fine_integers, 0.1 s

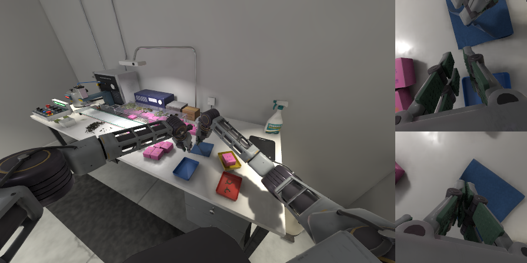R 726 -245 830, 40 14 -91, -28 -92 -27, 2. L 669 -159 843, 35 -28 -89, -61 -79 1, 18. Camera 99 -25 1352, 78 -27 -56, -33 -95 0
72579,-24500,83042,-28344,4890,-5506,166,66931,-15927,84333,27549,-9394,6501,1821

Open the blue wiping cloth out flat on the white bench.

72837,-26635,84021,-27004,4500,-5357,0,68618,-19035,83076,27147,-10132,6472,1821
